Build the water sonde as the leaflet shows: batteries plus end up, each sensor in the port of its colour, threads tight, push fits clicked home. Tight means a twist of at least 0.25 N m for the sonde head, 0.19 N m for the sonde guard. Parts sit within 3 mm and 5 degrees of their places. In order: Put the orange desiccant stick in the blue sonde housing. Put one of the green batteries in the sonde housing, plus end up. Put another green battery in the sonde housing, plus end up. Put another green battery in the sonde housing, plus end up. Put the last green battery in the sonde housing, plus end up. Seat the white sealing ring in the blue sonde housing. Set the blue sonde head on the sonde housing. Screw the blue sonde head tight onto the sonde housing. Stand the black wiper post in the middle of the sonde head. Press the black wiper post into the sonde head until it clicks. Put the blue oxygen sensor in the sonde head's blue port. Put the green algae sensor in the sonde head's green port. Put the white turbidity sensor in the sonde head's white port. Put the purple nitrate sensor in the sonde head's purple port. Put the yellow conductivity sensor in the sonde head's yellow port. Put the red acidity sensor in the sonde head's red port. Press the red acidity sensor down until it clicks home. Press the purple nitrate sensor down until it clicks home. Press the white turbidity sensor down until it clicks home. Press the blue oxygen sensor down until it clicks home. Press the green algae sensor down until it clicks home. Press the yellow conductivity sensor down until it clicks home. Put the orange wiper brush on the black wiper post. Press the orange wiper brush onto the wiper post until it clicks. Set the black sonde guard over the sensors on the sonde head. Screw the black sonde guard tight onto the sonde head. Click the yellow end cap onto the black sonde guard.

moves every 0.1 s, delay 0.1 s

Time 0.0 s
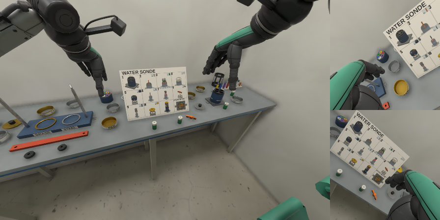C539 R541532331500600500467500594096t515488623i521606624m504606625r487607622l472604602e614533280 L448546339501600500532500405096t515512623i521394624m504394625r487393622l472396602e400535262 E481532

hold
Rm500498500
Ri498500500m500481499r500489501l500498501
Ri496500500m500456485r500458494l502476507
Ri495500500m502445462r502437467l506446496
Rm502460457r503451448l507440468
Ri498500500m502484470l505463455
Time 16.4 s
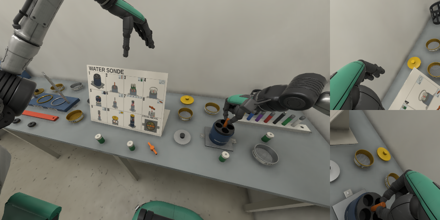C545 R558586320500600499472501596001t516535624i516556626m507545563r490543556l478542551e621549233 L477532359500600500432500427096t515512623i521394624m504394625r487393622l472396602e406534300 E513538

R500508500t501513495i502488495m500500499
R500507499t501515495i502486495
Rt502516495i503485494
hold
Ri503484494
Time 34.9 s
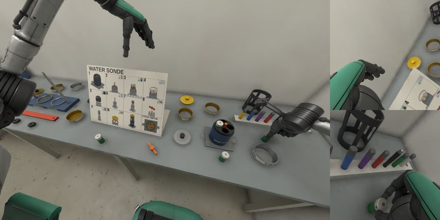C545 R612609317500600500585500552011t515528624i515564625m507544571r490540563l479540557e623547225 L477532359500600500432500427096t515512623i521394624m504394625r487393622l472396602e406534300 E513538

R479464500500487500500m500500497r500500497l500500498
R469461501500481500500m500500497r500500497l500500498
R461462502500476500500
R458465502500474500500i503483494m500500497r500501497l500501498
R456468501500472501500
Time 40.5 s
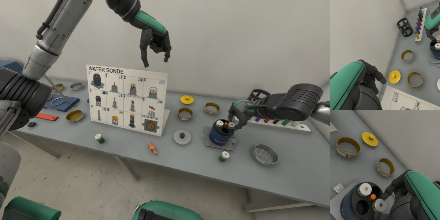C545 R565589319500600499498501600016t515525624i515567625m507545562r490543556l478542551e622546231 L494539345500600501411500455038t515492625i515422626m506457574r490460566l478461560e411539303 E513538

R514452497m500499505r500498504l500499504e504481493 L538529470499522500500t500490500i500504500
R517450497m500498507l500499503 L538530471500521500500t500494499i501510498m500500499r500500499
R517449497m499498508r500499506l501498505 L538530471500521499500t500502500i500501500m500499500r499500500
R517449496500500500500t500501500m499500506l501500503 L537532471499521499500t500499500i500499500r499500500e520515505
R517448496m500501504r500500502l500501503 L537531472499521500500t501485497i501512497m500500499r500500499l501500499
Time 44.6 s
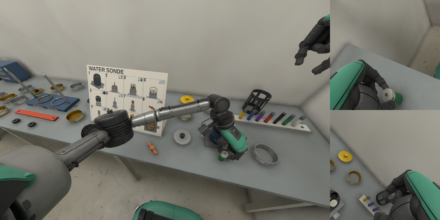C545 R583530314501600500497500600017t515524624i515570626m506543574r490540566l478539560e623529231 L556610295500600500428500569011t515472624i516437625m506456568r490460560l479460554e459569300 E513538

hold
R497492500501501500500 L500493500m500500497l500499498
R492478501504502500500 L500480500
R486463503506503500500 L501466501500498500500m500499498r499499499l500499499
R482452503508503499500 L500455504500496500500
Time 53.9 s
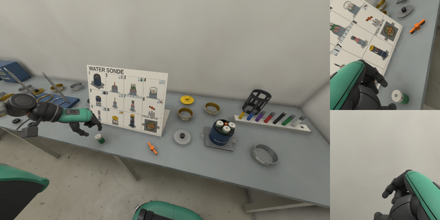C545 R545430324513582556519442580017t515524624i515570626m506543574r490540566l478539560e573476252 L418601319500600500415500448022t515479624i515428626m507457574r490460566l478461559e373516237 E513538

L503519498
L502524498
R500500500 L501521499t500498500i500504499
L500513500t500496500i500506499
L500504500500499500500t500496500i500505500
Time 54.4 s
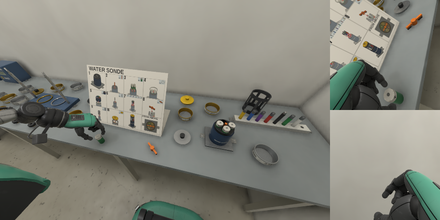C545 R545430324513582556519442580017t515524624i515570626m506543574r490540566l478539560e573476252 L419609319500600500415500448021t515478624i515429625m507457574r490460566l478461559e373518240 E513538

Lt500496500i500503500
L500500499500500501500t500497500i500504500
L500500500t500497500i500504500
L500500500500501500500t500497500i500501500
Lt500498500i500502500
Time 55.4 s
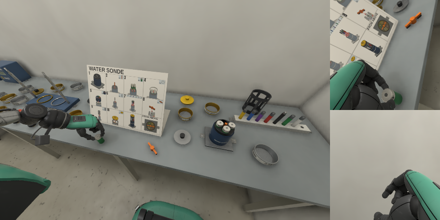C545 R545430323513582556519442580017t515524624i515570626m506543574r490540566l478539560e574476252 L420609319500600500415500448010t515472624i515436625m507457572r490460563l479461557e373519241 E513538

L545475502500507500500m500500497r500500497l500500498
L553478503500509500500m500500497r500500497l500500498
L554480503500509500500
L555483503500509500500m500500497r500499497l500499498
L556483503500508499500
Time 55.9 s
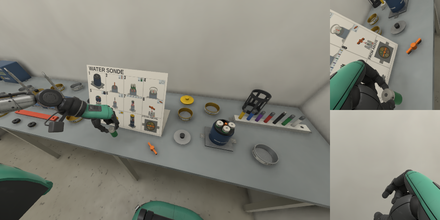C545 R545430323513582556519442580017t515524624i515570626m506543574r490540566l478539560e573476252 L445596320499600500408499461010t515472624i515436625m507457567r490460559l479460554e373525251 E513538

L556484503500508499500m500500497l500499498
L556484503500509499500
L556486503500509500500m500499498r499499499l500499499
L557486503500509500500
L557487503500509499500e536536548
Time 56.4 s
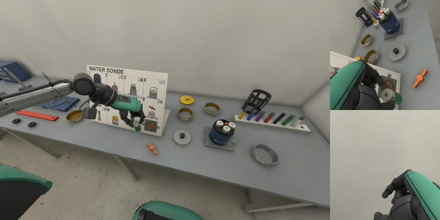C545 R545430323513582556519442580017t515524624i515570626m506543574r490540566l478539560e573476252 L473589321499600500403499475011t515471624i515436625m507456563r490459556l478459551e382547274 E513538

L557487502500509499500r500498499e542527547
L557487502501509500500e546521545
L557488502501509500500e550516541
L557489503500509499500e552510537
L557489503500509499500
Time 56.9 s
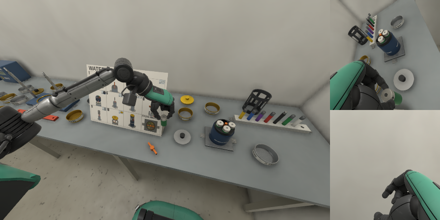C545 R545430323513582556519442580017t515524624i515570626m506543574r490540566l478539560e573476252 L499583322499600500401499489011t515471624i515436625m507455563r490457556l478458551e400556292 E513538

L557490502500509500500
L557490502501509500500
L557491502501509499500
L557492502501509499500
L557494502500509499500
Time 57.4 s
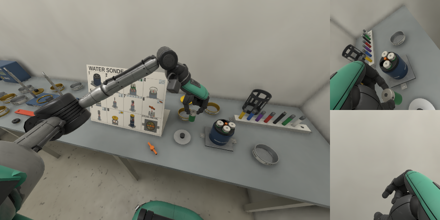C545 R545430323513582556519442580017t515524624i515570626m506543574r490540566l478539560e573476252 L528578323499600500400499506011t515471624i515436625m507455563r490457556l478458551e429557305 E513538

L557496503500509499500
L556500503500509499500
L552505503501508499500
L535514502501505499500
L517521501501502499500e513503496
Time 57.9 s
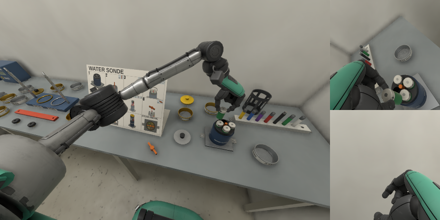C545 R545430323513582556519442580017t515524624i515570626m506543574r490540566l478539560e573476252 L557577324499600499402499521011t515471624i515436625m507455563r490457556l478458551e458553307 E513538

L503517501
hold
L499500500500500499500
hold
L500500500
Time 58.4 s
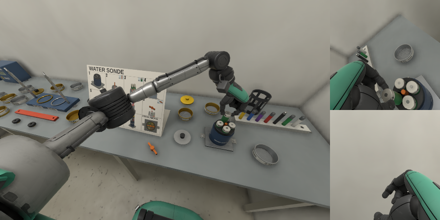C545 R545430323513582556519442580017t515524624i515570626m506543574r490540566l478539560e574476252 L561583325500600500403500523011t515471624i515436625m507455563r490457556l478458551e462554306 E513538

L500502499
L500503498500500499500
L501504498
L502504500
L502505501
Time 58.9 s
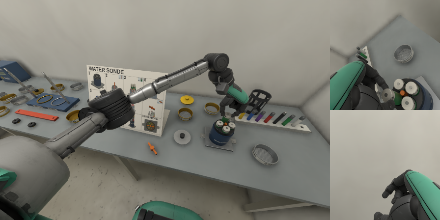C545 R545430323513582556519442580017t515524624i515570626m506543574r490540566l478539560e573476252 L561585324501600500403501523011t515471624i515436625m507455563r490457556l478458551e461555306 E513538

L501506500
L500506500
L500505500
L500505500
L500506499
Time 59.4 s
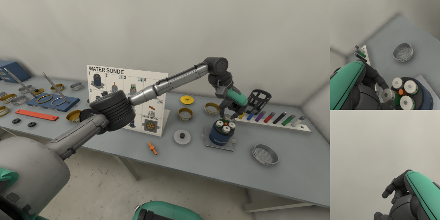C545 R545430323513582556519442580017t515524624i515570626m506543574r490540566l478539560e573476252 L562587324501600500403501523011t515472624i515436625m507455563r490457556l478458551e461556306 E513538

L500506499
L500505499
L500505500
L500506500
L500506500
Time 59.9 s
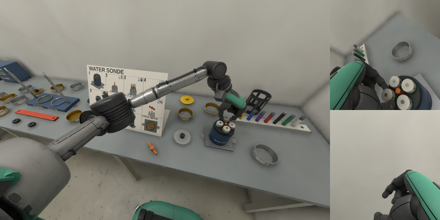C545 R545430323513582556519442580017t515524624i515570626m506543574r490540566l478539560e573476252 L562590324501600500403501523011t515472624i515436625m507455563r490457556l478458551e461558305 E513538

L500506499
L500505499
L500503499
L500501500
hold
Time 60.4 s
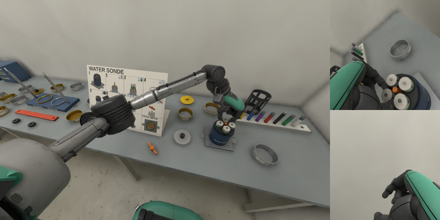C545 R545430323513582556519442580017t515524624i515570626m506543574r490540566l478539560e573476252 L562593324501600500403501523011t515472624i515436625m507455563r490457556l478458551e461559305 E513538

hold
Lt501492498i501508498
L500501500500499500500t500500501i500501500
Lt500501500i500499500
L500499500500501500500t500501500i500498500
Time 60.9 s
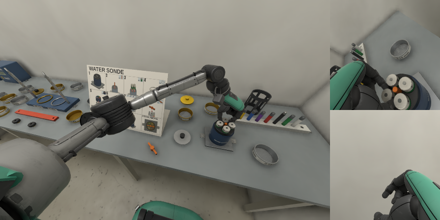C545 R545430323513582556519442580017t515524624i515570626m506543574r490540566l478539560e573476252 L562593324501600500403501523012t515473624i515436625m507455563r490457556l478458551e461559305 E513538

L500492500t500501499i500498500
L500484500t500502500i500497500
L500480500t500502500i500498500
L500482500i500498500m500501504r500501502l500501501
L500489500m500501506r500502506l500500503
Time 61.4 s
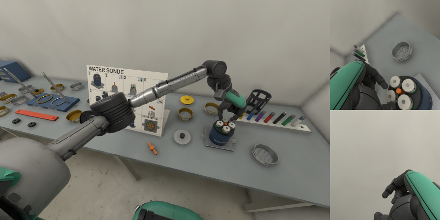C545 R545430323513582556519442580017t515524624i515570626m506543574r490540566l478539560e573476252 L562587324501600500403501524017t515475624i515432625m507456563r490457556l478458551e461556306 E513538

Li500499500m500500506r500501504l500501503
Li500499500m499500506r500503504l501502506
Lm499500505r500502504
Lm500501503l500500503
Lm500500502r500500502l500500502
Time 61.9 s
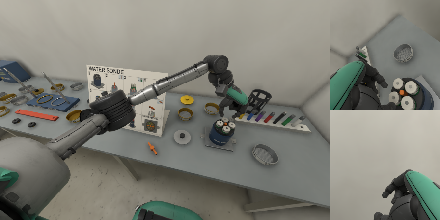C545 R545430324513582556519442580017t515524624i515570626m506543574r490540566l478539560e573476252 L562586324501600500403501524017t515476624i515430625m506457572r490461562l479461557e461556306 E513538

Lr500500502
Lm500499501
L499500499r500499501
Lr500499501
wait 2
Lt500501500i500498500
Lt500509502i499490502
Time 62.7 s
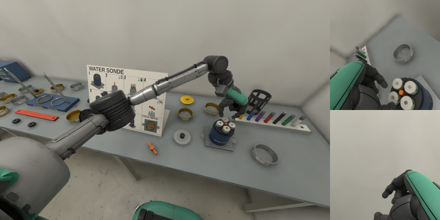C545 R545430323513582556519442580017t515524624i515570626m506543574r490540566l478539560e573476252 L561586324501600500403501524018t515476624i515430625m506456574r490460566l478461559e461556306 E513538

Lt500521502i499477501
Lt500530499i500471498
Lt500527497i501476497
hold
hold
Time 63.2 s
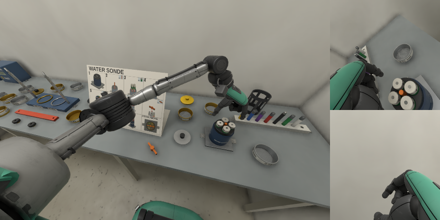C545 R545430323513582556519442580017t515524624i515570626m506543574r490540566l478539560e573476252 L561586324501600500403501524068t515509624i515396624m506456574r490460566l478461559e461556306 E513538

hold
hold
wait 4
L486497497t500493502i500502501
L470495493500500501500t501488501i500508501
L455492490t501485500i500512501e455504505
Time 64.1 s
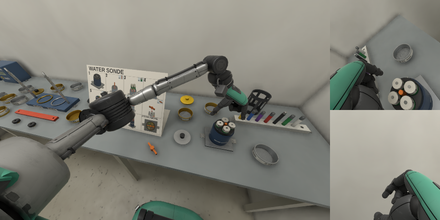C545 R545430323513582556519442580017t515524624i515570626m506543574r490540566l478539560e573476252 L560586324501600500403501524070t515511623i515396624m506456574r490460566l478461559e459556306 E513538

L448490489t500489497i500512497
L444490488t500491492i500512490
L444490487t500489485i500512483
L445490487t501490486i501511486
L444490487t501489490i501510492
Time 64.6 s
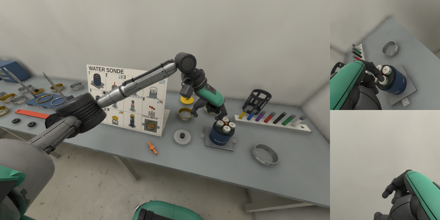C545 R545430323513582556519442580017t515524624i515570626m506543574r490540566l478539560e573476252 L532581318501600501403500524034t516487613i515420612m506456574r490460566l478461559e429559305 E513538

L444490487t501488496i501510498
L443490488t501486498i501511500
L443490488t501491499i501507500e449490476
L444489487i501505500e448487472
L445489487t500498500i500503500e451484469
